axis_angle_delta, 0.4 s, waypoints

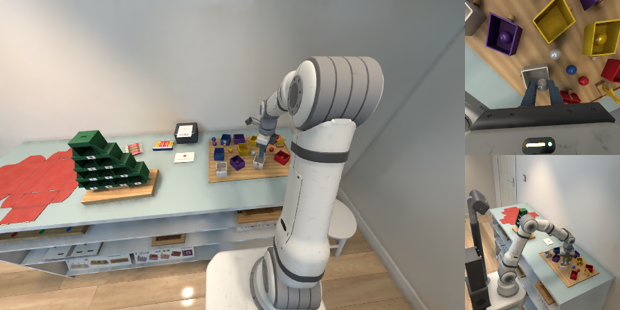R 534 -53 76, 0 0 -100, 85 -53 0, 24. Base. Camera 5 143 584, 72 -7 -69, -9 -100 0

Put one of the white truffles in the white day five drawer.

position: -0.8 1.1 -0.4; rotation: 0.02 0.01 1.00 4.7; gripper: 2.1
base: 0.0 0.0 0.0
